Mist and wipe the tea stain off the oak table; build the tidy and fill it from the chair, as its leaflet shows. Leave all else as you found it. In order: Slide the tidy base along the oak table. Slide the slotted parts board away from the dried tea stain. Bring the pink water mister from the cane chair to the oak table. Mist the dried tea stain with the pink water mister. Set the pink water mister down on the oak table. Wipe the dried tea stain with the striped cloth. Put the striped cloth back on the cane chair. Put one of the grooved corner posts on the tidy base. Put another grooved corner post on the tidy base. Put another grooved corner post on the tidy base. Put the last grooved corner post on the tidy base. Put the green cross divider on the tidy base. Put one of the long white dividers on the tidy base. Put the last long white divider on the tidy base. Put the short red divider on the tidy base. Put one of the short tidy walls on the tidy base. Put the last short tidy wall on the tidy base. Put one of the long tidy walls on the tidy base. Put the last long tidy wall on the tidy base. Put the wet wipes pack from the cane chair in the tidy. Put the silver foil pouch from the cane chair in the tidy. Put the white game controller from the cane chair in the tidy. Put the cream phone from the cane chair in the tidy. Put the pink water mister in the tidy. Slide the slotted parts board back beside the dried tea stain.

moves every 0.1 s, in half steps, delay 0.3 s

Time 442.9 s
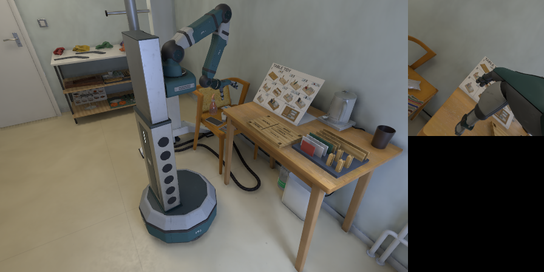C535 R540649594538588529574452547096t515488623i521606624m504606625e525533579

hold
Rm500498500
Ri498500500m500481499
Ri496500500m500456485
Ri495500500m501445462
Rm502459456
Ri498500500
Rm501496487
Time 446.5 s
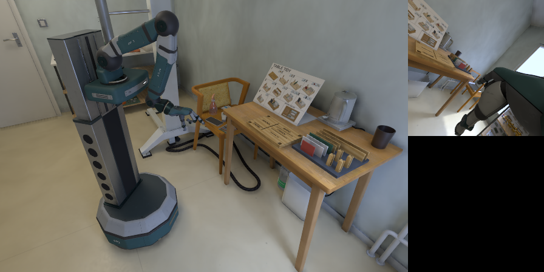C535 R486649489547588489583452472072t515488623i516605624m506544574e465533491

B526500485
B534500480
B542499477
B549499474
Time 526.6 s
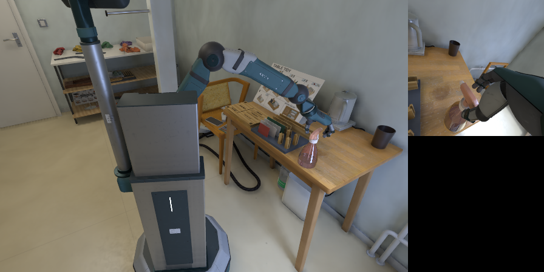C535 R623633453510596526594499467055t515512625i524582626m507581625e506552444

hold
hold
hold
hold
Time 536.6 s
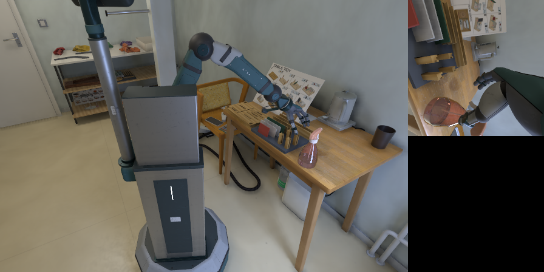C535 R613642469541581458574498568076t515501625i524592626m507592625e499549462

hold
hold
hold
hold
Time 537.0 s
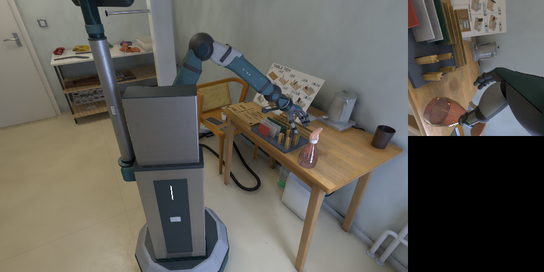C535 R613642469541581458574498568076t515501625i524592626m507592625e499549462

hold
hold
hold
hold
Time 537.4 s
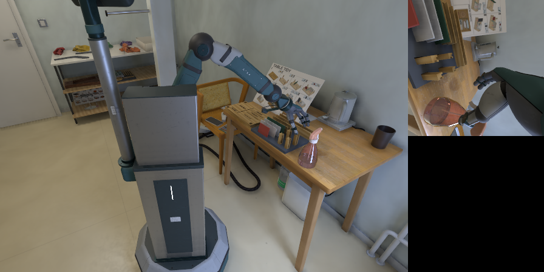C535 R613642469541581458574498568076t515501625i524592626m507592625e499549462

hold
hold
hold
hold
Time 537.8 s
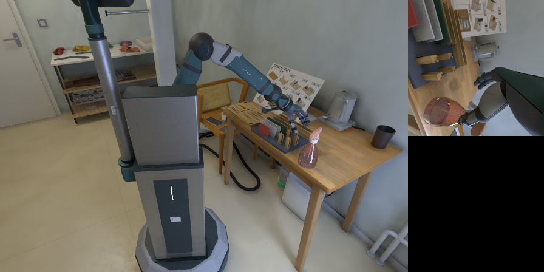C535 R613642469541581458574498568076t515501625i524592626m507592625e499549462

hold
hold
hold
hold
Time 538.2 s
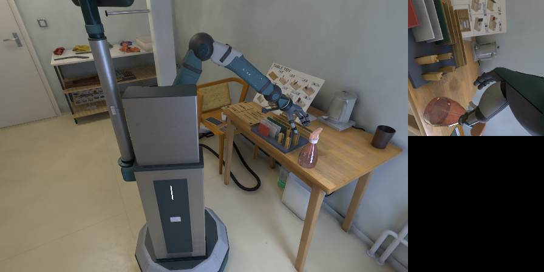C535 R613642469541581458574498568076t515501625i524592626m507592625e499549462

hold
hold
hold
hold
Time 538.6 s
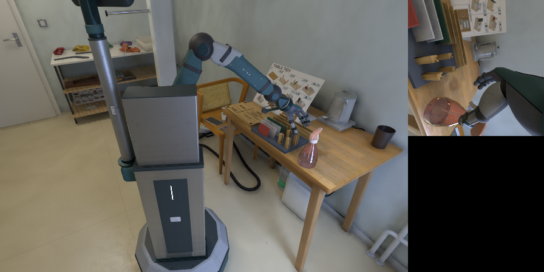C535 R613642469541581458574498568076t515501625i524592626m507592625e499549462

hold
hold
hold
hold
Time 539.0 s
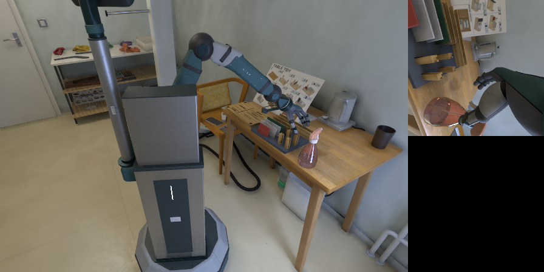C535 R613642469541581458574498568076t515501625i524592626m507592625e499549462

hold
hold
hold
hold
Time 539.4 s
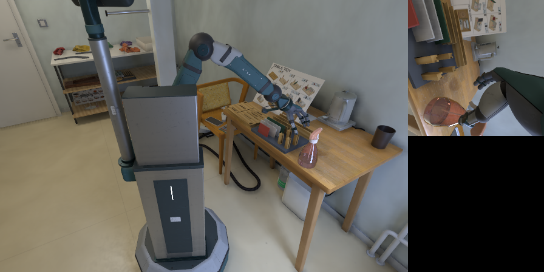C535 R613642469541581458574498568076t515501625i524592626m507592625e499549462

hold
hold
hold
hold
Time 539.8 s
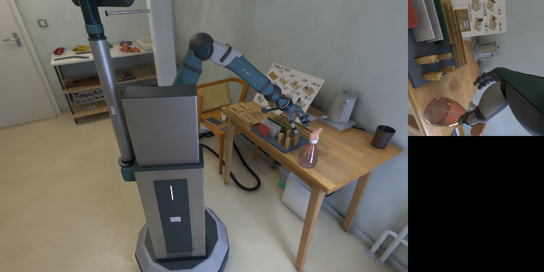C535 R613642469541581458574498568076t515501625i524592626m507592625e499549462

hold
hold
hold
hold
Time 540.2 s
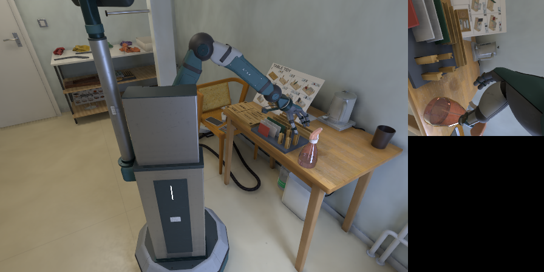C535 R613642469541581458574498568076t515501625i524592626m507592625e499549462

hold
hold
hold
hold
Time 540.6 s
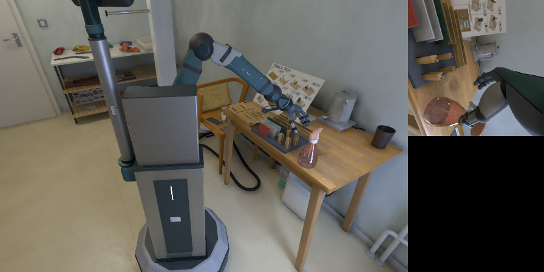C535 R613642469541581458574498568076t515501625i524592626m507592625e499549462

R514512484498500500500
R528524470494502498500
R534530462494502498500
R530524464494502498500
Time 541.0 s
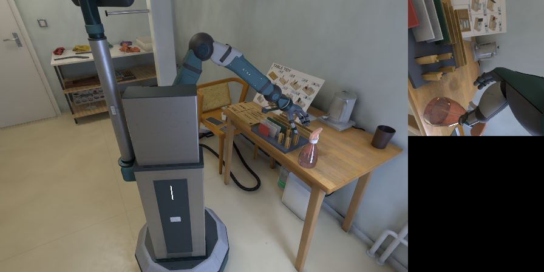C535 R613642469541581458574498568076t515501625i524592626m507592625e499549462

R524514470496504500500
R522506474
R520504476500504500500
R518502478500504498500
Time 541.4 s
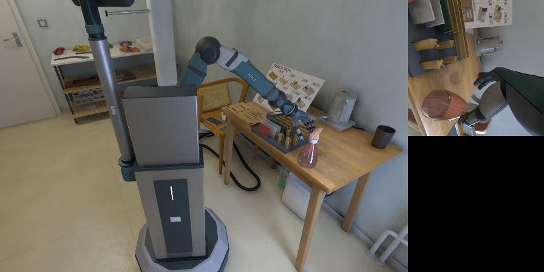C535 R620647462541579454575500567076t515501625i524592626m507592625e507553461

R512502486
R504500494500502500500
R500500498
hold
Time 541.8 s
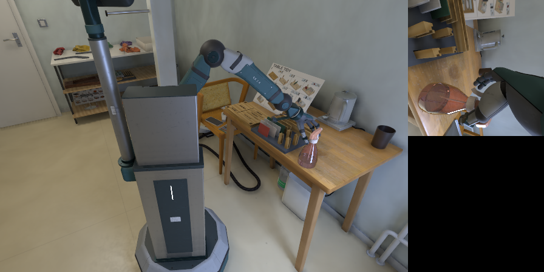C535 R624648457540579453576500565076t515501625i524592626m507592625e510555459

hold
hold
hold
hold
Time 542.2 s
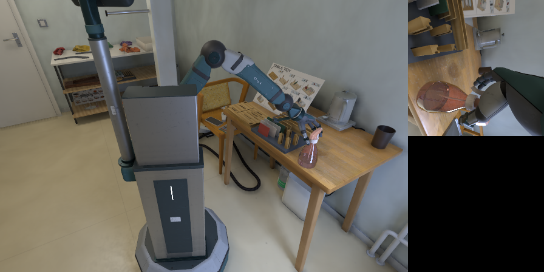C535 R624648457539579453577500564076t515501625i524592626m507592625e510555459

Rt500510500i500491500m500489500
Rt500511500i500489500m500488500
Rt500511500i500490500m500488500
Rt500510500i500489500m500488500
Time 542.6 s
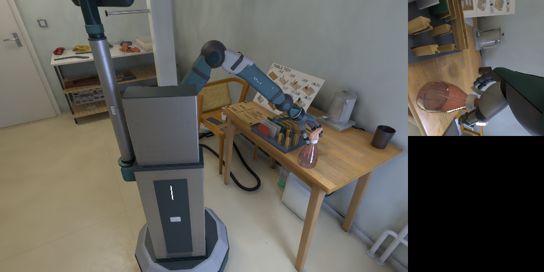C535 R624648457539579453577500564076t515501625i524592626m507592625e510555459

Rt500510500i500488500m500501500
Rt500497500i500487500
Rt500506499i499498499m500495498
Rt501514498i499497498m499486497
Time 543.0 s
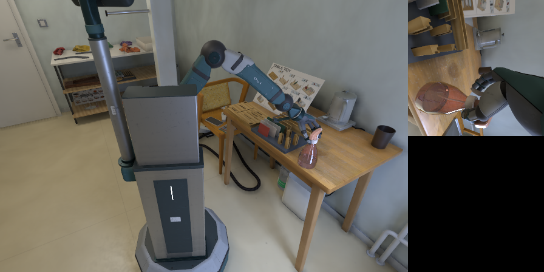C535 R624648457539579453577500564052t515513625i524580626m507579626e510555459

Rt502528494i498492497m499481496
hold
Rt501524494i499491498m500482495
Ri500494499m500480494
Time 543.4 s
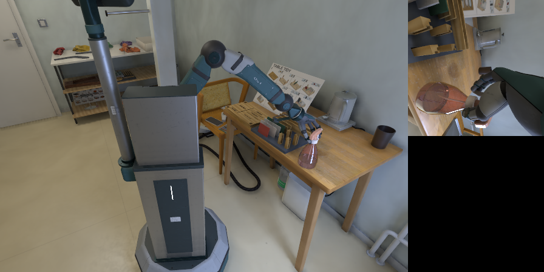C535 R624648457539579453577500564042t516517624i524570624m506578625e510555459

Rt500521494m500479494
hold
Rt500522494m500481495
hold
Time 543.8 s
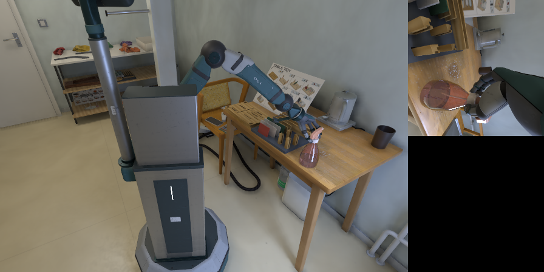C535 R624648457539579453577500564031t516523624i523563623m506575625e510555459

hold
hold
hold
hold
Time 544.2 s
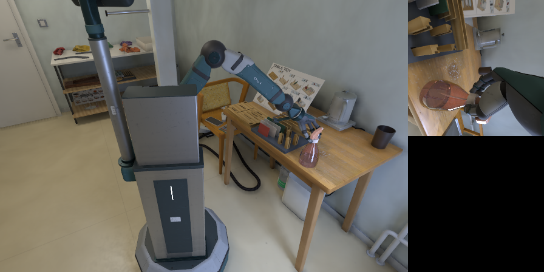C535 R624648457539579453577500564031t516522624i523563623m507575626e510555459

hold
hold
hold
hold
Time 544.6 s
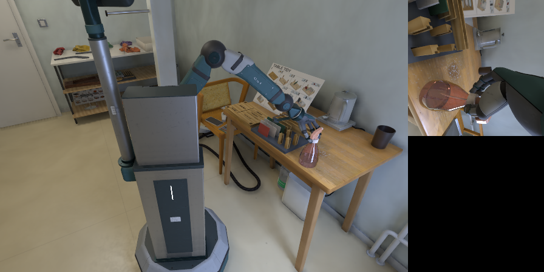C535 R624648457539579453577500564031t516522624i523563623m507575626e510555459

hold
hold
hold
hold
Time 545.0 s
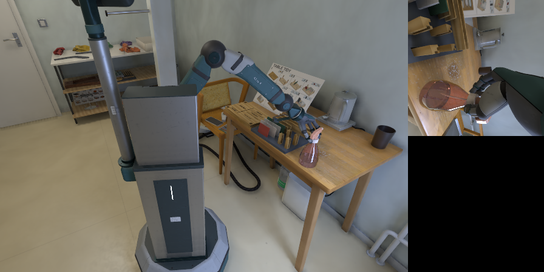C535 R624648457539579453577500564031t516522624i523563623m507575626e510555459

hold
Rm499480493
hold
hold
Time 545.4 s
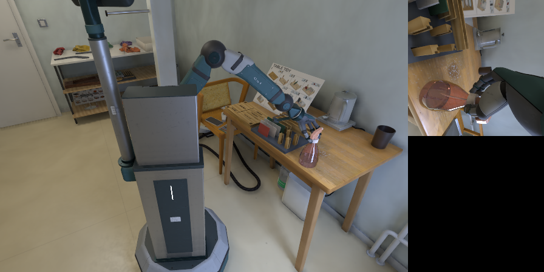C535 R624648457539579453577500564031t516522624i523563623m507575626e510555459

hold
hold
hold
hold
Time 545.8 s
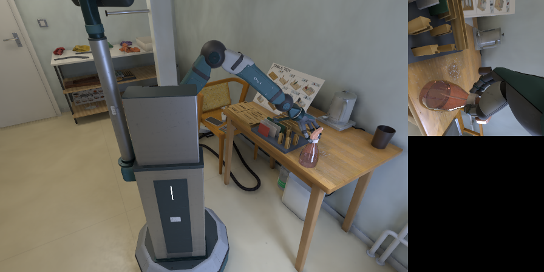C535 R624648457539579453577500564031t516522624i523563623m506575626e510555459

hold
hold
hold
hold
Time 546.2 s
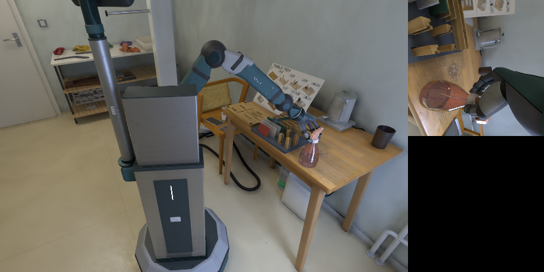C535 R624648457539579453577500564031t516522624i523563623m506575626e510555459

hold
hold
Rt499522494
hold
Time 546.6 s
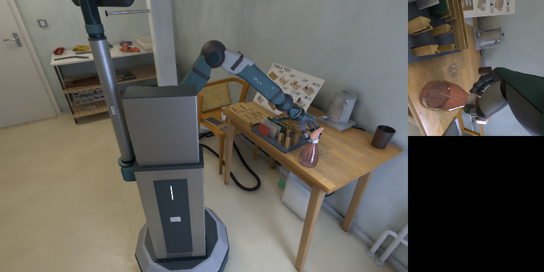C535 R624648457539579453577500564031t516522624i523563623m506575626e510555459

hold
hold
hold
hold
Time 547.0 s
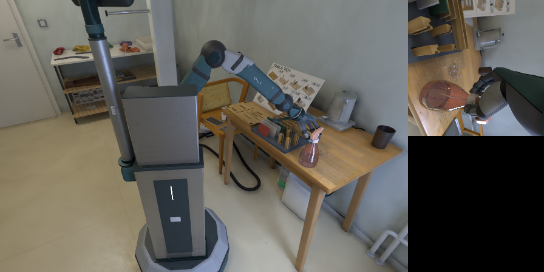C535 R624648457539579453577500564031t516522624i523563623m506575626e510555459

hold
hold
hold
hold
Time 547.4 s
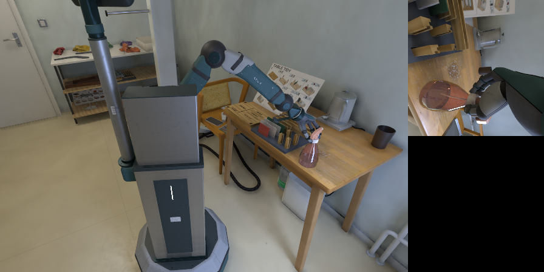C535 R624648457539579453577500564031t515522624i523563623m506575626e510555459

hold
hold
hold
hold
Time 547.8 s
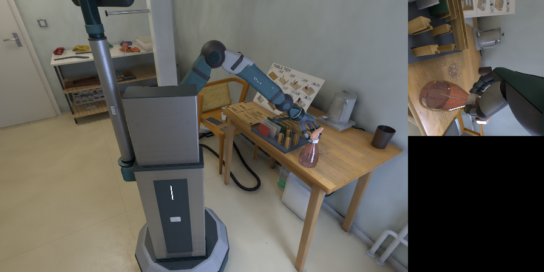C535 R624648457539579453577500564031t515522624i523563623m506575626e510555459

hold
hold
hold
R500484500
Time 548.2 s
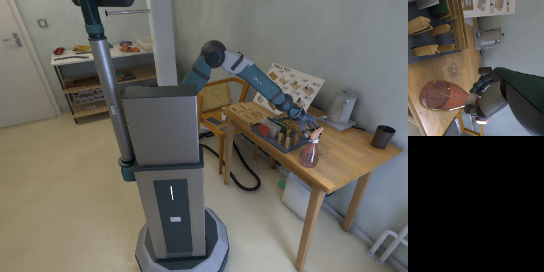C535 R624648457539579453577500564031t515522624i523563623m506575626e510555459

R500464500
R500438500
R498426500
R500446500
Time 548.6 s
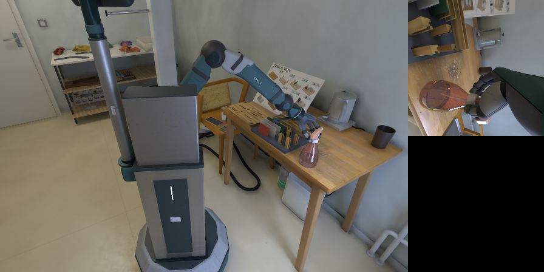C535 R624647457539579453577500564031t515522624i523563623m506575626e510555459

hold
hold
hold
hold
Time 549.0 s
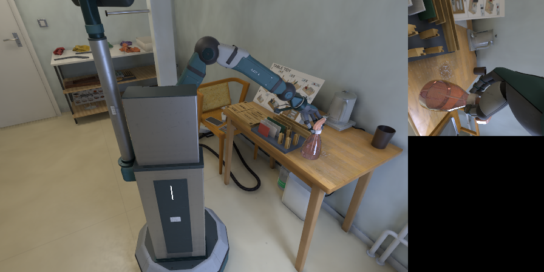C535 R624635457539579453577500564031t515522624i523563623m506575626e504551459

R498498500
B500500498
B500500496
B500500493
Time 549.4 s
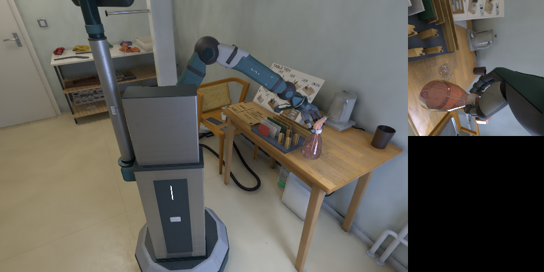C535 R624635457539579453577500564031t515522624i523563623m506575626e504551459

B500500490
B500500487
B500500486
B500500485
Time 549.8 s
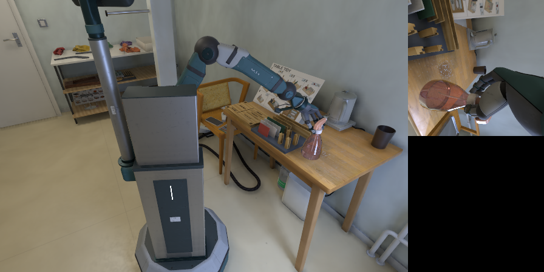C535 R624635455539579453577500563031t515522624i523563623m506575626e504551459

B500500484
B500500483
B500500482
B500500482
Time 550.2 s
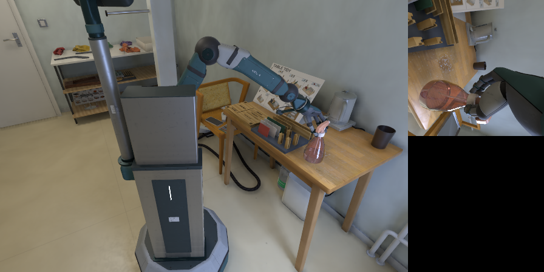C535 R624635448537579451580500560031t515522624i523563623m506575626e505551457

B500500483
B500500484
B500500485
B500500486
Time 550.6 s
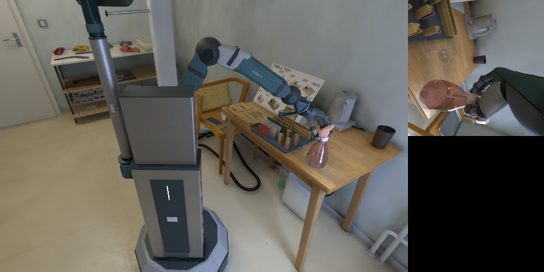C535 R624635440534579449583500556031t515522624i523563623m506575626e506551455

B500500488
Rm500479492 B500500490
B500500492
B500500495
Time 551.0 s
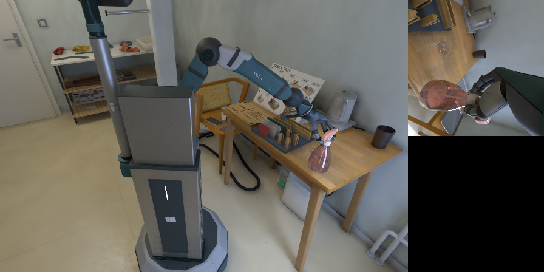C535 R624635433532579448585500552031t515522624i523563623m506575626e506551453

hold
B500500495
B500500486
B500500472
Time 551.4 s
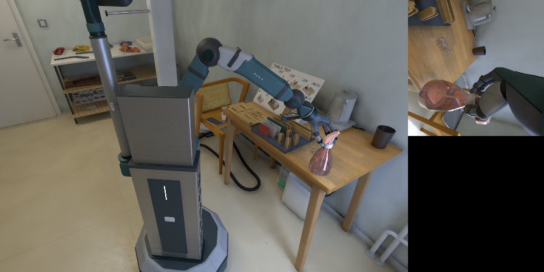C535 R624635430531579447586500550031t515522624i523562623m508574626e506551452

R500498498 B500500460
B500500449
R500498498 B500500440
B500500431
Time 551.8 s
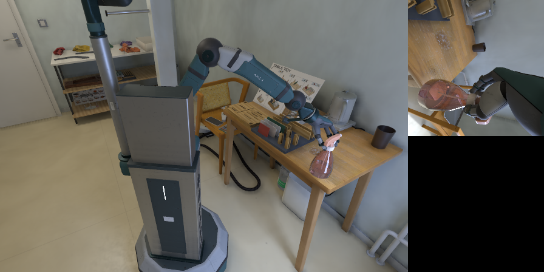C535 R623635421528579445589500546031t515522624i523562623m508574626e507551449

R498500498 B500500425
B500500421
B500500420
R500498500 B500500420
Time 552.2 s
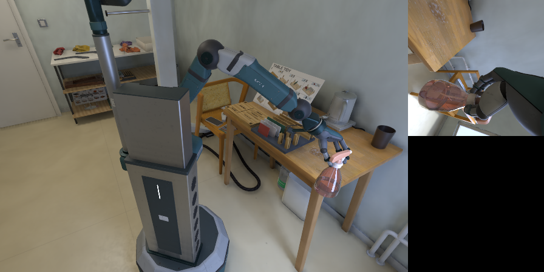C535 R617635397519579442595500531031t515522624i523562623m508574626e507551443

B500500422
B500500426
B500500432
Rt500522494 B500500440
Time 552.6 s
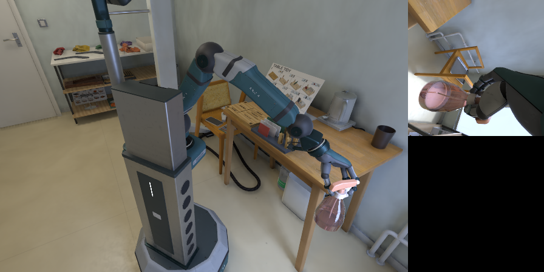C535 R602635362505579439600500509031t515522624i523562623m508574626e506551433

B500500450
R500498502 B500500461
B500500473
B500500486
